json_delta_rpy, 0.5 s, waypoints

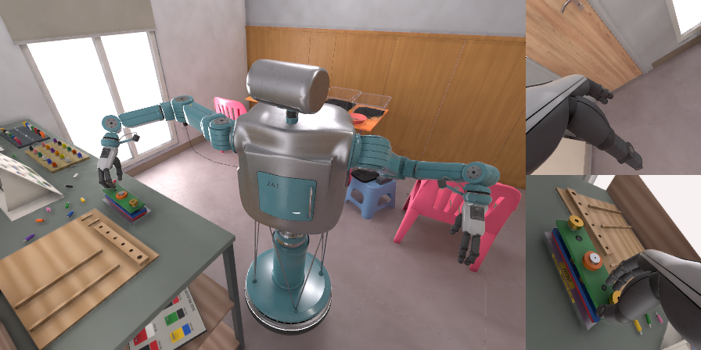R 222 -673 90, 0 0 -100, 99 14 0, 36, tips 15 22 125, 24 73 126, 7 73 125. L 145 540 49, 0 0 -100, -100 0 0, 96, tips 15 12 123, 21 -106 124, 4 -106 125. Base. Camera 837 151 676, -79 -27 -56, -31 95 -1

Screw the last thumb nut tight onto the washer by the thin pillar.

{"right": {"position": {"x": 4.3, "y": -7.7, "z": 17.2}, "rotation": {"roll": 0.5, "pitch": 0.2, "yaw": 29.2}, "grip": 0.37, "thumb": {"thumb_x": -0.3, "thumb_y": 0.5, "thumb_z": -0.8}, "index": {"index_x": 0.0, "index_y": -0.1, "index_z": 0.0}, "middle": {"middle_x": -0.1, "middle_y": -1.5, "middle_z": -0.4}}, "left": {"position": {"x": 0.0, "y": 0.1, "z": 0.3}}, "base": {"forward": 0.0, "left": 0.2, "turn_left": 0.0}}
